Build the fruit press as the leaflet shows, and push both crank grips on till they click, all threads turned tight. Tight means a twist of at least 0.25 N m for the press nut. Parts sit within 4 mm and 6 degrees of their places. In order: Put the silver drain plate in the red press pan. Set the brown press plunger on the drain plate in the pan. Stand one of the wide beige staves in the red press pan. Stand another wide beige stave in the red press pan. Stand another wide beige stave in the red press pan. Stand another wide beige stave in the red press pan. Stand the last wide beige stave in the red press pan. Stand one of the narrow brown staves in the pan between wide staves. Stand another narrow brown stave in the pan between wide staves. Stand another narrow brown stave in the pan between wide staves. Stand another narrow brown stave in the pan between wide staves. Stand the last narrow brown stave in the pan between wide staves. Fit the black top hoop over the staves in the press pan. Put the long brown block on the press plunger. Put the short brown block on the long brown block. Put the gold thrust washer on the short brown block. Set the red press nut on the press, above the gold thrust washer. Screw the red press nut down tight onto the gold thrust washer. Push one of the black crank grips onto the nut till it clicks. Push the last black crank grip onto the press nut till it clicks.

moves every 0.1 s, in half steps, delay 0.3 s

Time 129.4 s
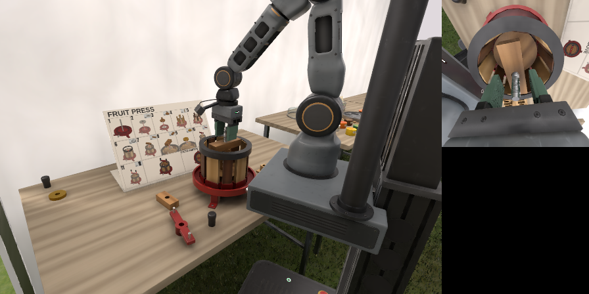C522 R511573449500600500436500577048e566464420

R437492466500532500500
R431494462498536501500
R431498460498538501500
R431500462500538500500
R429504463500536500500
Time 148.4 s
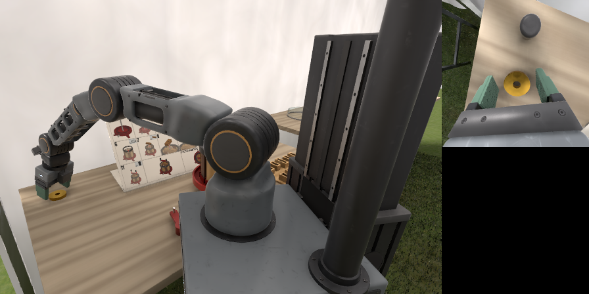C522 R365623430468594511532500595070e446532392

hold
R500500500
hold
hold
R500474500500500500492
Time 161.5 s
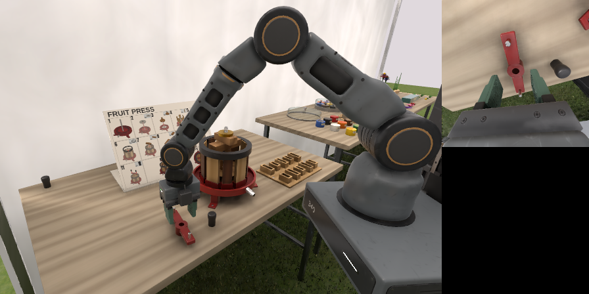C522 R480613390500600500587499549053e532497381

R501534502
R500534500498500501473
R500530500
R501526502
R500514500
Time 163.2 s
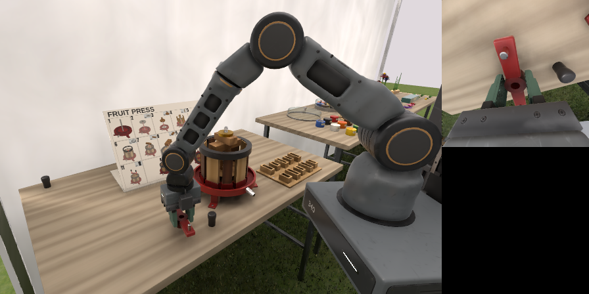C522 R480614390500600500589500546035e532497381

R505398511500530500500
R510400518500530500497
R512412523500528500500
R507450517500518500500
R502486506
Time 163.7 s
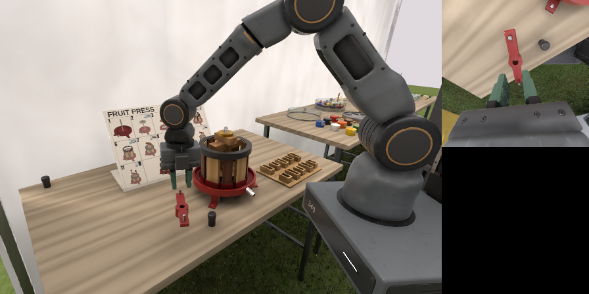C522 R481586391500600499598500522026e546482379

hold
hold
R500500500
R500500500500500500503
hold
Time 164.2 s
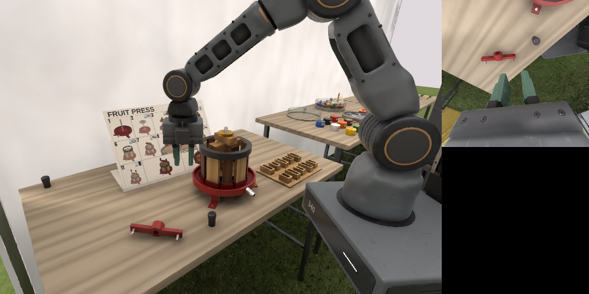C522 R483574394500600499600500508024e553477379

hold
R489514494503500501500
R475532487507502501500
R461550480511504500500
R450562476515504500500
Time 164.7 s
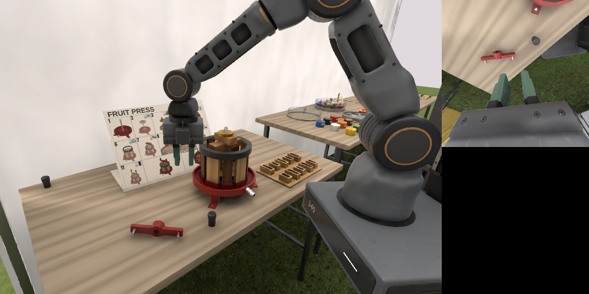C522 R482574394500600500600500508027e552478379

R447570473518502501500
R446572471516502502500
R446572471516504502500
R446572471516504502500
R444570472516504502500
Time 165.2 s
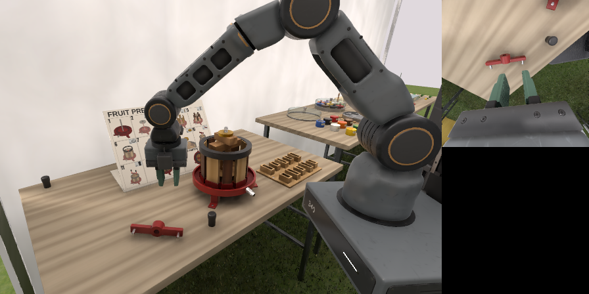C522 R472588389500599511600499506027e540487376

R446568471516502502500
R451564473516502502500
R457556477514504503500
R467542484510502502500
R478528490506500499500
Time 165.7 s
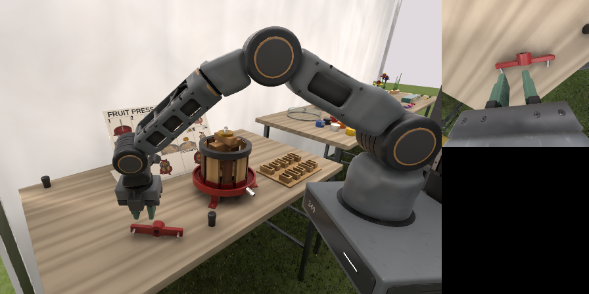C522 R457607381500597526600499503027e525508369

R489514494
hold
R498498501501500502500
R501498502
hold
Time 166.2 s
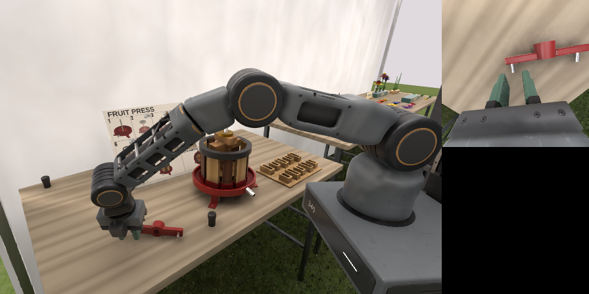C522 R449618377501594534600499501027e520523365

hold
R500514504
R500530509500502500473
R498536512
R500528509500502500500
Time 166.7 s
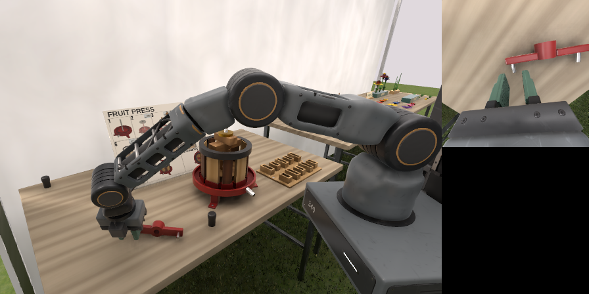C522 R449618377500594534600500501027e520523365

R501516506
hold
hold
hold
hold
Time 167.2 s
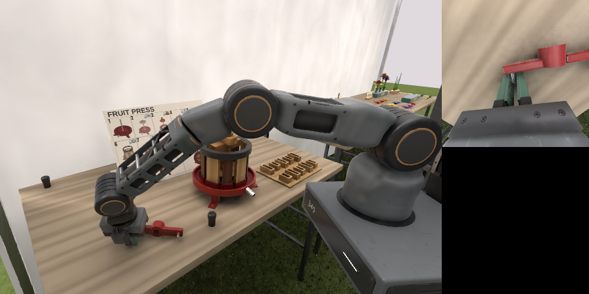C522 R449625379500594534600500499008e518529366

hold
R500476500
R500454500497500499500
R501458497485502500500
R501474493471504499500
R499480494465506500500
R499480494463506501500
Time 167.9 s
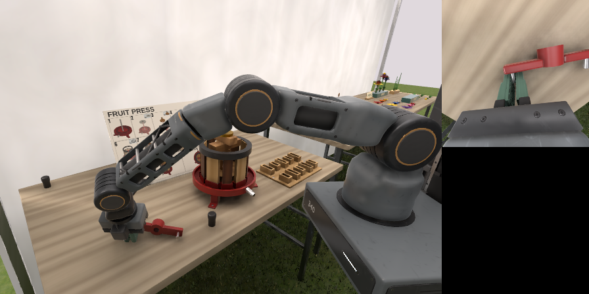C522 R449619379500595532600500499007e519523367

R499482494463506501500
R499482494463506501500
R503482497464506502500
R506484498464506502500
R506484499464506502500
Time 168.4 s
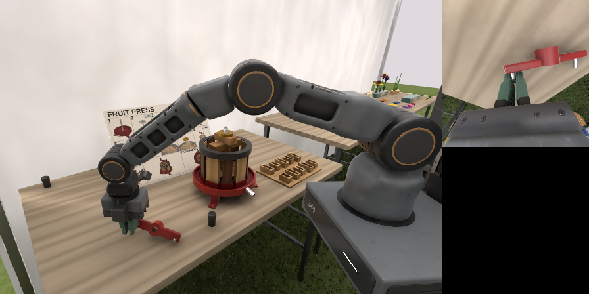C522 R449614377500600499600500494007e521518375

R505486502464506502500
R507488506464506502500
R511492506464506502500
R511494506465506504500
R509494507465504504500
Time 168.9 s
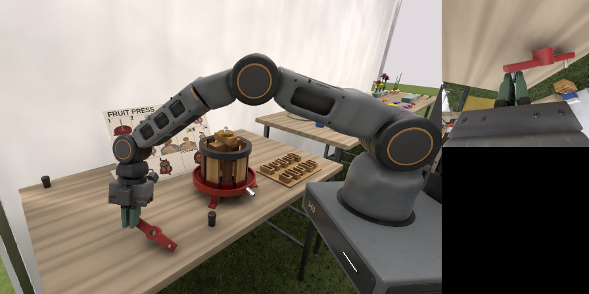C522 R450611377496595468599500489007e522517382

R509494507463504505500
R509496507463506505500
R509500507463506505500
R507502506465506504500
R507504506465504504500
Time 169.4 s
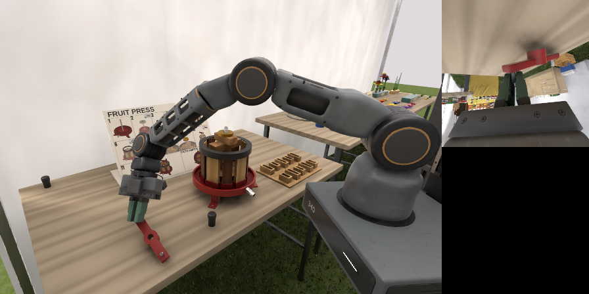C522 R453609379490578438599500484007e523519390

R506504504464504507500
R503506501466506508500
R500506500470506506500
R502504499476502504500
R502504499482502503500
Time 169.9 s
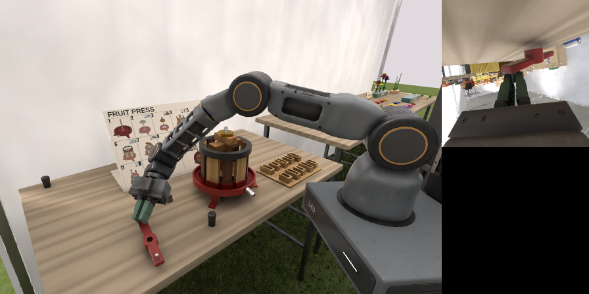C522 R454610380480549415597500478007e524531399

hold
hold
R500496500497500499500
hold
hold
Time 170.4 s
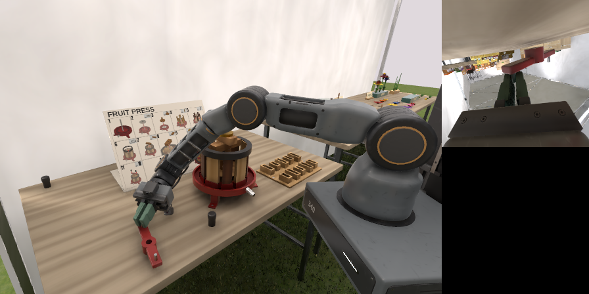C522 R455612380476535409597500475007e524537401

R500506500
R500512500
R500514500
R502512499
R503508501
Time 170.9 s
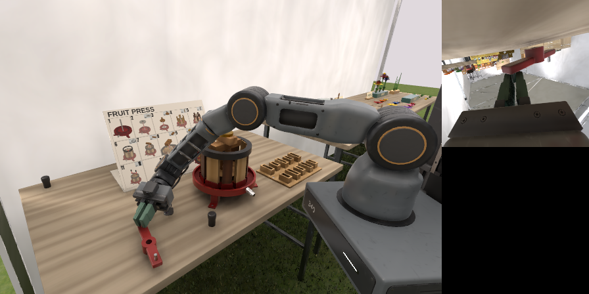C522 R454613380477534409597500475007e523538401

hold
hold
hold
R500498500497500499500
hold
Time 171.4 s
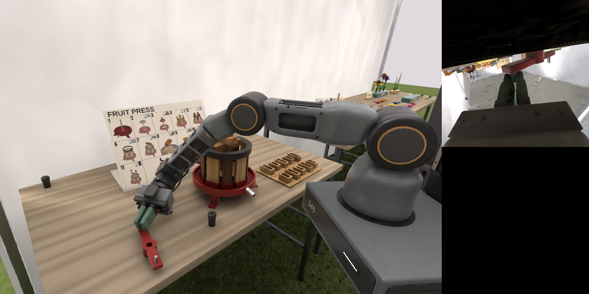C522 R455615380476533409597500475007e523540401

R500498500500500500500
hold
R500500500500500500517
hold
hold
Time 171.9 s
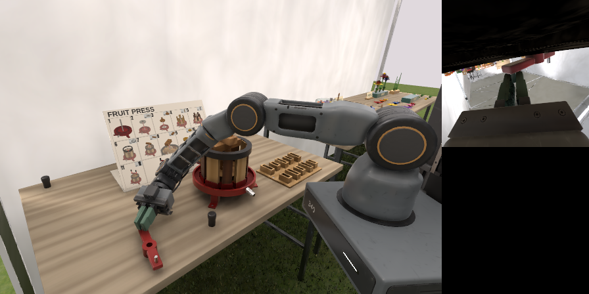C522 R455615380477533409597499475007e523541401

hold
hold
hold
hold
hold
R501478508503500501500
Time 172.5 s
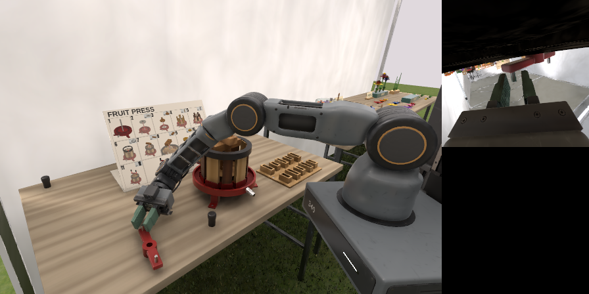C522 R455615380477533408597499475024e523541401

R504456514
R506442508502500499500
R508446499504498498500
R509466490512492497500
R511486484520486496530
R510498483526482495500
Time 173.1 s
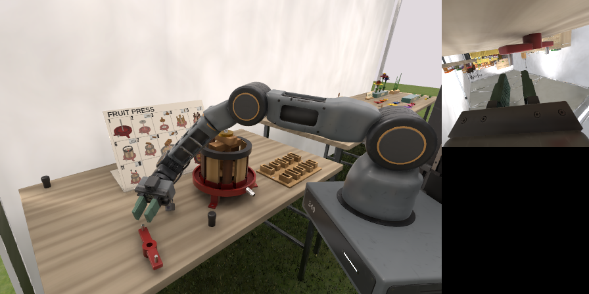C522 R455607382476534409597500475024e524533402

R511502484531480495500
R511502484531480495500
R511504484532480497500
R509504485532480499500
R509504485532480499500
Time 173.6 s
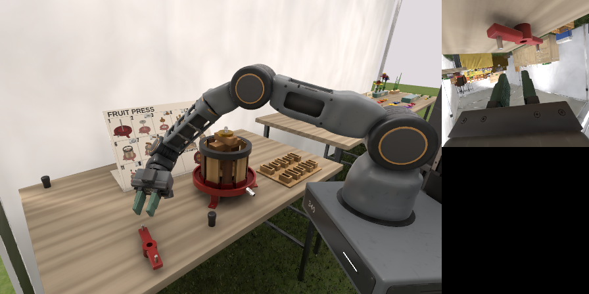C522 R458603378491555417599500490030e525521396

R510506487531480502500
R507506486531480502500
R508508488531480502500
R508508488531480506500
R508510488531480506500
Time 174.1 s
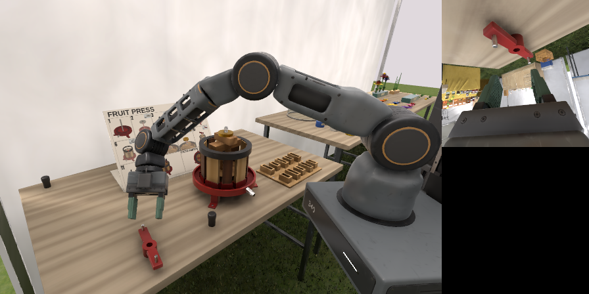C522 R461604374506577437600500509054e524514387

R506512489531480506500
R505516491530480509500
R504516494530480509500
R503516497531480511500
R501518497529480511500
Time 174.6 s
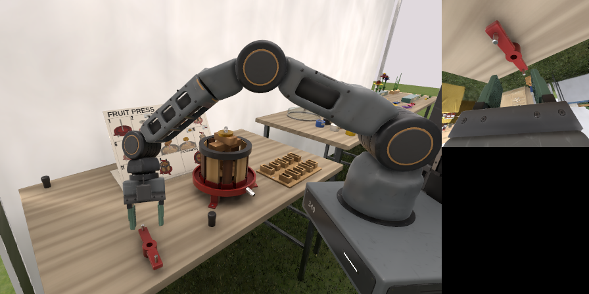C522 R463607371511593464596499528054e525509379

R500518500527482512500
R499516503524484511500
R498512501517488510500
R498508501512492508500
R500504500506494504500
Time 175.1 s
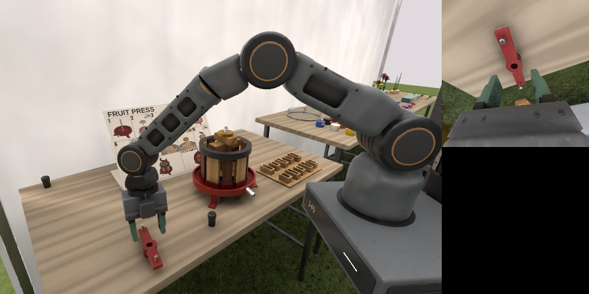C522 R463612370505600492589499545054e526507371

hold
hold
hold
R499512503
R499526503
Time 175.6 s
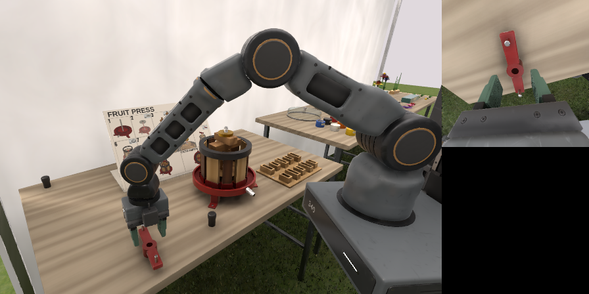C522 R463614370501600500587500550054e526506370

R500534500
R502536499502500499472
R500532500
R498524501
R500514500
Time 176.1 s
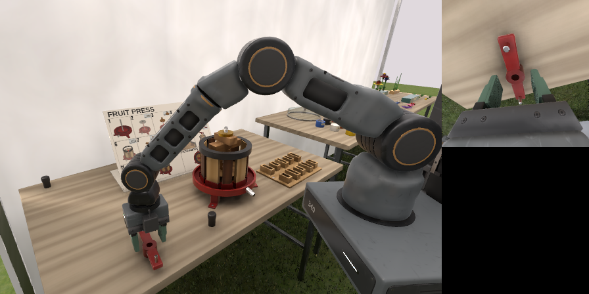C522 R463619370501600500587499550054e524509370

hold
hold
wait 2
R500476500
R500446500500502500500
R500414500499510503500
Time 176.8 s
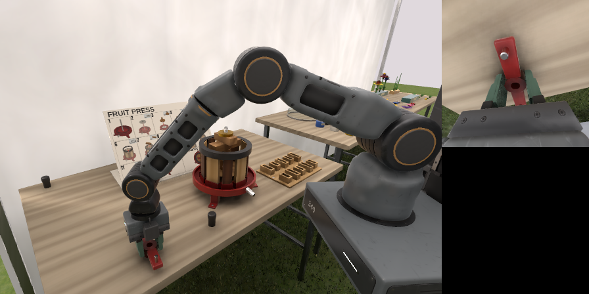C522 R463624370501600500587499550035e523513370

R501394502500516500500
R501386502500522500500
R503386503500526500500
R507386510500528500500
R511390519499528498500
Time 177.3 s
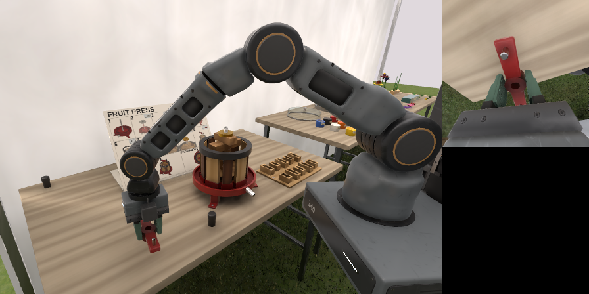C522 R463607370501600500590499544035e528502370

R518396531499528498500
R525400544500528500500
R535410557500526500500
R540424568500526500500
R545440579500528500500
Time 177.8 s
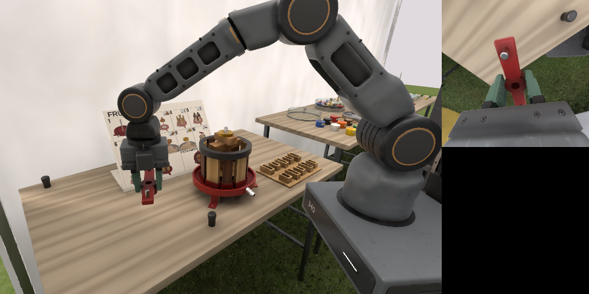C522 R466577375501600500598499520035e540487372

R550454585502528499500
R554468590502528499500
R556478594500528500500
R557488595500526500500
R557496595500526500500
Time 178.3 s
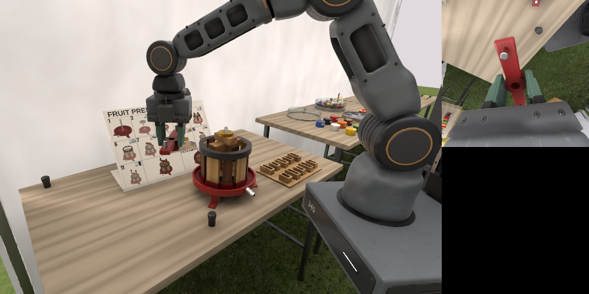C522 R479557396500600500600500491035e557475380

R557500595502528499500
R557500595502528499500
R557502597500528500500
R555504596500526500500
R552508591502524499500
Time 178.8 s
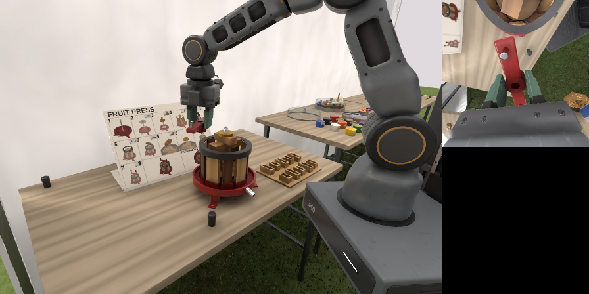C522 R494556422501600500594499465035e564472387

R548512582502524499500
R535516561500518500500
R521518539500512500500
R509512516
R502502504502502499500
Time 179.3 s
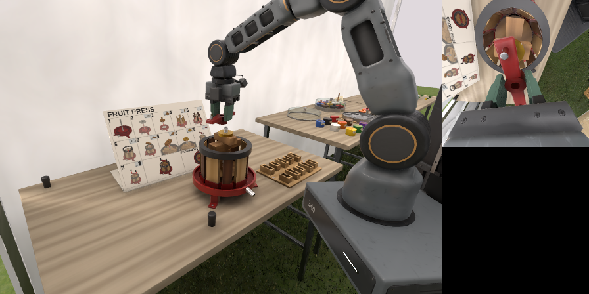C522 R509558446500600499583499444035e567474395

R500498500
hold
hold
R499504498
R499510498499500498500
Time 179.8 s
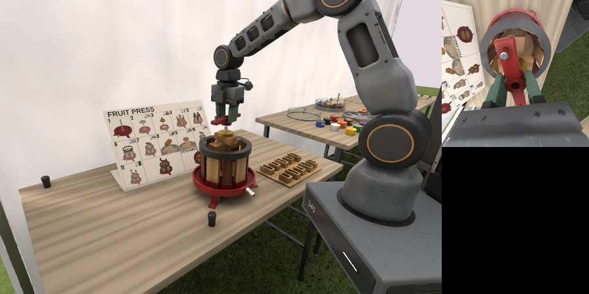C522 R511561449501600500580499441035e567474397

R499512498
R500510500499506498500
R500506500498544501500
R500502500498584501500
R498502501500602500500
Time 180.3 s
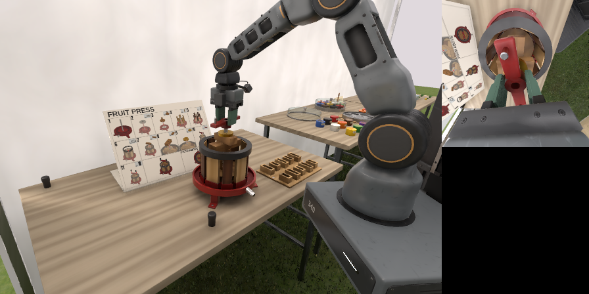C522 R511563449502600499580498440035e566475397

R498502501500598500500
R498502501500560500500
R498500501500520500500
hold
hold
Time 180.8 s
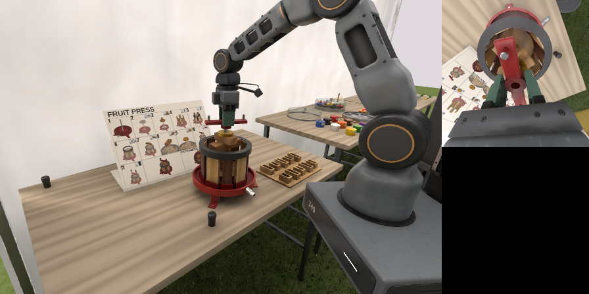C522 R511563449501600498515498401035e566475398

R500498500500500500500
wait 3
R500500500500500500512
hold
R498502501
hold
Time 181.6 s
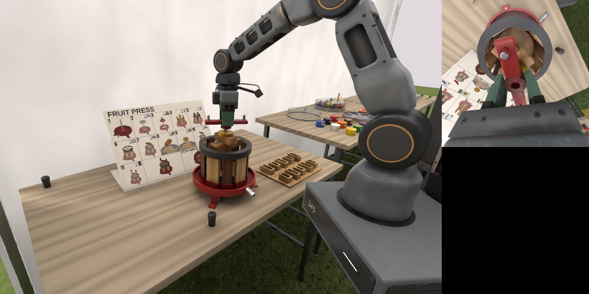C522 R511563449501600498513498401035e566475398

R500502500
hold
hold
R500482500
R500468496
R502474480
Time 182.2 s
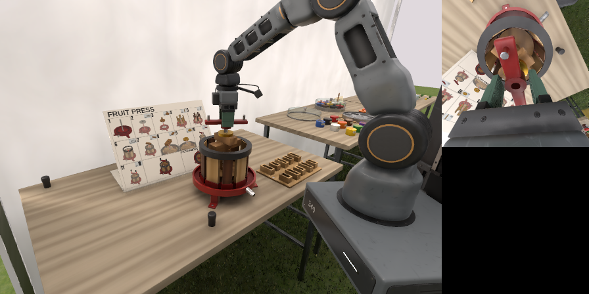C522 R511564449501600498513498401047e566475398

R505488461500500500460
R506498443502500499460
R504502435503500501460
R497514449
R484524474500500500460
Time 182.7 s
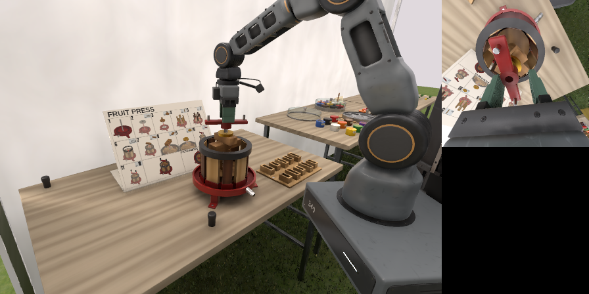C522 R511559443501600499513499401047e569472392

R464520498497500499464
R449506513
R442500536500500500500
R443500560
R464502583
